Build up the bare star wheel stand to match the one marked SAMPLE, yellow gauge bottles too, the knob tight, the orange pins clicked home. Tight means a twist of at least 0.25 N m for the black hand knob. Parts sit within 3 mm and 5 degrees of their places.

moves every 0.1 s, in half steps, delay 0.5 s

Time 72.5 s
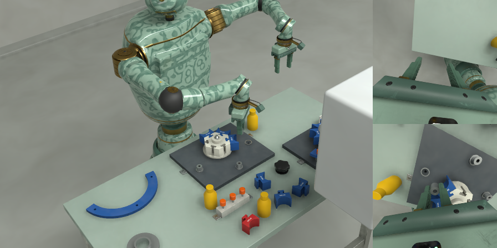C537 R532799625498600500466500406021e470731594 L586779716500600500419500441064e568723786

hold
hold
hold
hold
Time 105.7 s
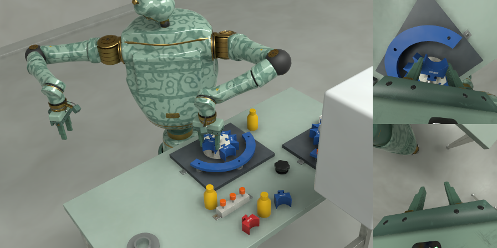C537 R354779618500600500481500402047e321722682 L497795602501600498409502541054e561709610

hold
hold
hold
L500500503
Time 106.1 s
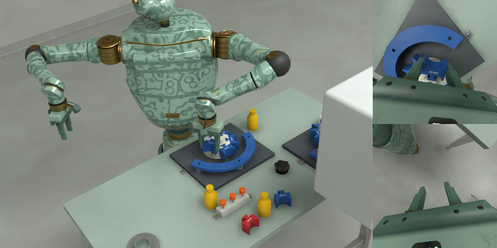C537 R354779618500600500481500402047e321722682 L497795601501600499409502541054e561709610

hold
hold
L498500501
hold
L500502500
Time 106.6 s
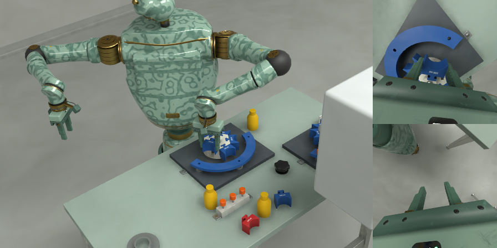C537 R354779618500600500481500402047e321722682 L497795602501600499409502541054e561709610

L500504500
L500508500
L501508502
L501510502
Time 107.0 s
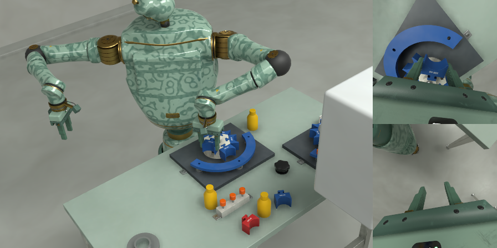C537 R354779618500600500481500402047e321722682 L497795602501600499409502541054e561709610

L500510500
L500510500
L500508500
L500508500
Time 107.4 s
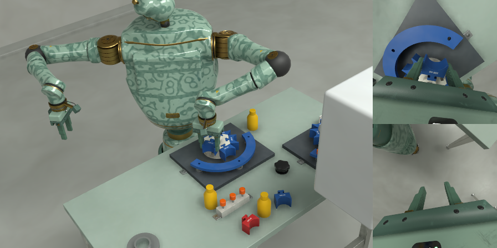C537 R354779618500600500481500402047e321722682 L497797602501600499409502541054e561710610

L501510502
L501510502
L500510500
L498508501
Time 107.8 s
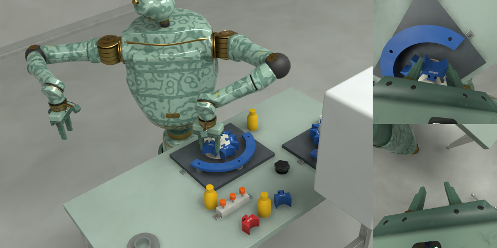C537 R354779618500600500481500402047e321722682 L497799602501600499409502541054e560712609

L498508501
L501510502
L501510502
L500510500
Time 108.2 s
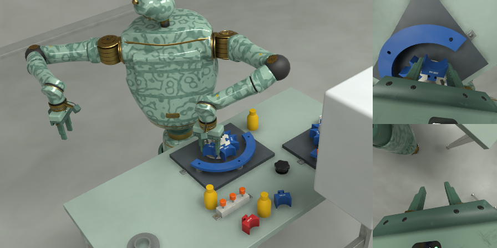C537 R354779618500600500481500402047e321722682 L497801602501600499409502541054e560713609

L500510500
L500508500
L501506502
hold
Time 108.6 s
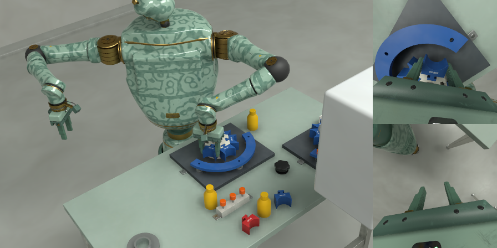C537 R354779618500600500481500402047e321722682 L497803602501600499409502541054e560715608

L500500500
hold
hold
hold
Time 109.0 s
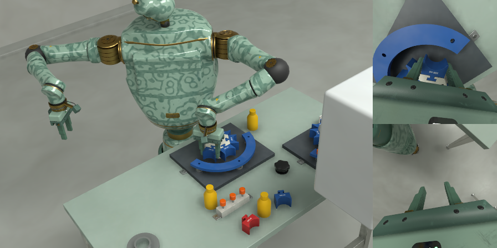C537 R354779618500600500481500402047e321722682 L497805602501600499409502541054e559716608

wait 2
L501500502500500500510
hold
L500498503
L498490501
L500480500
L502460499
L506442495500498500500
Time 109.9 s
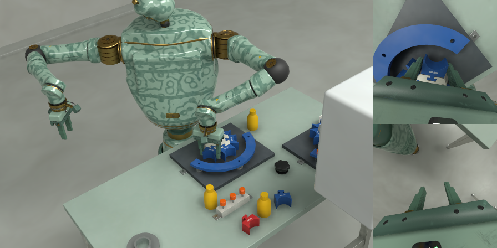C537 R354779618500600500481500402047e321722682 L497805602501600499409502541064e559716608

L521444482500494500500
L540458463500490500500
L561478439500486500500
L577492421500482500500
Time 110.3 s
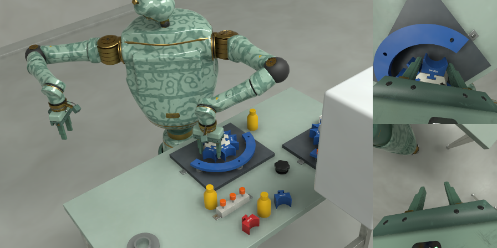C537 R354779618500600500481500402047e321722682 L497802602501600499409502541064e560713609

L586500413500480500500
L589500413498478501500
L589500413498478501500
L589500413500478500500
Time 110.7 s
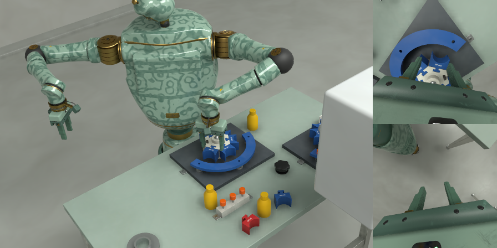C537 R354779618500600500481500402047e321722682 L503792596501600499407501536064e567708615

L589500410500478500500
L589498410499478498500
L589498410499480498500
L587502411497480500500
